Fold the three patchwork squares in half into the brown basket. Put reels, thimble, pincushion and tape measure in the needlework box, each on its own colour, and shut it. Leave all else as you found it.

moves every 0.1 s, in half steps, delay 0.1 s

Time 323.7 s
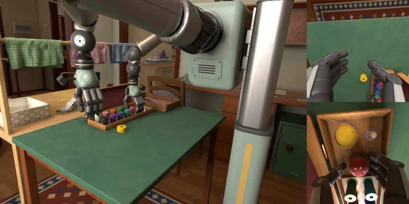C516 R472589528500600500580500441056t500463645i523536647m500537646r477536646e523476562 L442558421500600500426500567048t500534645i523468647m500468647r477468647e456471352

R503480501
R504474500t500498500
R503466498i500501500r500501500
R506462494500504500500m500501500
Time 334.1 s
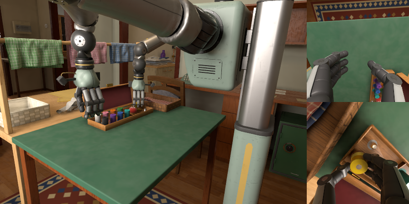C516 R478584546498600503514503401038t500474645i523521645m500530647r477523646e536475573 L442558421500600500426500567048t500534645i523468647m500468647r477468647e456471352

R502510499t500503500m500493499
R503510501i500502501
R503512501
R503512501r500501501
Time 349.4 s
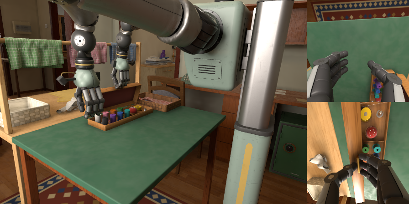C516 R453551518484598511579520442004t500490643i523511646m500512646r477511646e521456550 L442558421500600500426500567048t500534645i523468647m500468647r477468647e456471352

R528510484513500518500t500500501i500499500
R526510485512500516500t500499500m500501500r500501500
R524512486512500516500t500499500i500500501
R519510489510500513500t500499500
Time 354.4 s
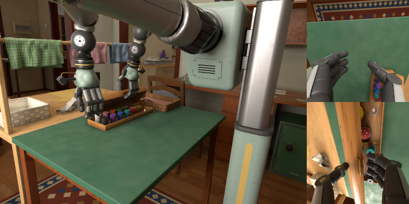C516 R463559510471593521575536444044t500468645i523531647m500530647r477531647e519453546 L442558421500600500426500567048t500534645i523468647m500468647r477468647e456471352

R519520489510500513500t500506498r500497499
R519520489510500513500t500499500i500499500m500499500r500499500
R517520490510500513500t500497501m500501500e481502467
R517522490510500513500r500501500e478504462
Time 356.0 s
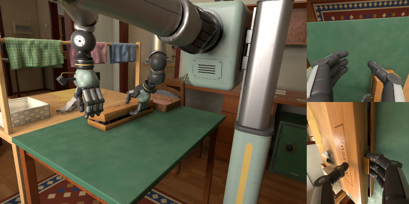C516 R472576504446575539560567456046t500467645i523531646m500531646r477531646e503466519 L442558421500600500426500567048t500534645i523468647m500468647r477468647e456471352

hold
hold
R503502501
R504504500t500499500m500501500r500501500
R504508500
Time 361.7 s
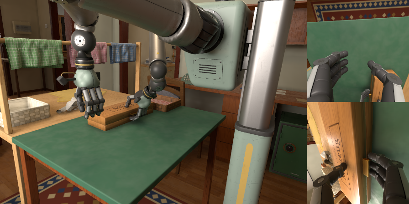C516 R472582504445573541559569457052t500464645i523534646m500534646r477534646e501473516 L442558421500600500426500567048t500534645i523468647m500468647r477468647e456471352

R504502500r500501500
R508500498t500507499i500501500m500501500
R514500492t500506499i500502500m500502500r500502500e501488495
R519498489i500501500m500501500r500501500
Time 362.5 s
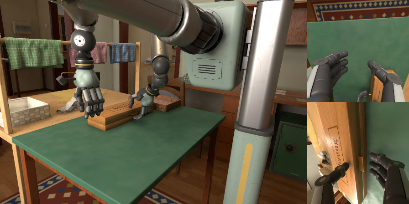C516 R477580501449577538562564455049t500469645i523536646m500536646r477536646e502470516 L442558421500600500426500567048t500534645i523468647m500468647r477468647e456471352

R537468509488500479500t500492500i500502500m500502500r500502500
R543460519484500472500t500496500i500499500m500499500r500499500
R546458527481500472500t500494500i500503500m500503500r500503500
R547458533481500472500t500497500i500501500m500501500r500501500
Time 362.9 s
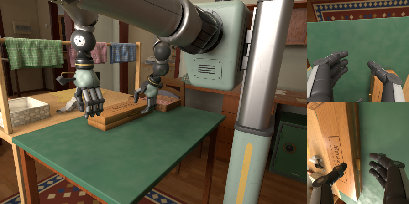C516 R487571504465590528573544448056t500463645i523537646m500537646r477537646e512459537 L442558421500600500426500567048t500534645i523468647m500468647r477468647e456471352

R547464533482502473500t500495500i500504500m500504500r500504500
R549470532483504475500t500498500i500501500m500501500r500501500
R549472532482508476500t500495500i500504500m500504500r500504500
R550476538481512479500t500498500i500501500m500501500r500501500e581482576
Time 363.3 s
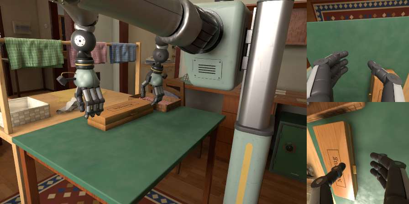C516 R496565510481597518578525442061t500460645i523539646m500539646r477539646e523454552 L442558421500600500426500567048t500534645i523468647m500468647r477468647e456471352

R552478542480518481500t500495500i500505500m500505500r500505500
R552480542480520481500t500499500i500502500m500502500r500502500
R543486535482518485500t500496500i500504500m500504500r500504500
R531492526488514491500t500496500i500503500m500503500r500503500
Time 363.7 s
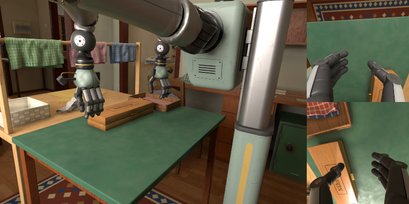C516 R507560518496600504572505430068t500456645i523542646m500542646r477542646e541452568 L442558421500600500426500567048t500534645i523468647m500468647r477468647e456471352

R517498513494508494500
Rt500498500
hold
hold
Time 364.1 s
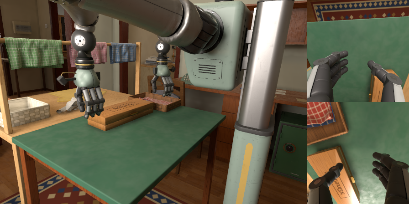C516 R510559520500600500568500427074t500453645i523545646m500545646r477545646e548454573 L442558421500600500426500567048t500534645i523468647m500468647r477468647e456471352

R503502501
hold
hold
hold
hold
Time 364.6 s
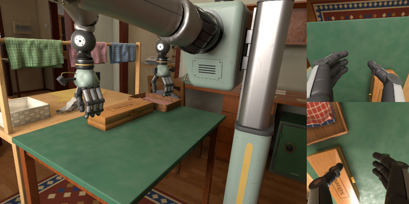C516 R510559520500600500568500427074t500453645i523545646m500545646r477545646e548454573 L442558421500600500426500567048t500534645i523468647m500468647r477468647e456471352

hold
R503502501
hold
hold
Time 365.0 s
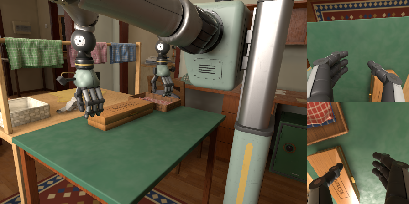C516 R510559520500600500568500427074t500453645i523545646m500545646r477545646e548454573 L442558421500600500426500567048t500534645i523468647m500468647r477468647e456471352

hold
hold
hold
hold
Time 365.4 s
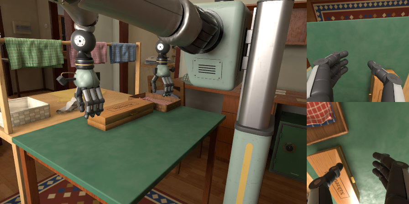C516 R510559520500600500568500427074t500453645i523545646m500545646r477545646e548454573 L442558421500600500426500567048t500534645i523468647m500468647r477468647e456471352

done
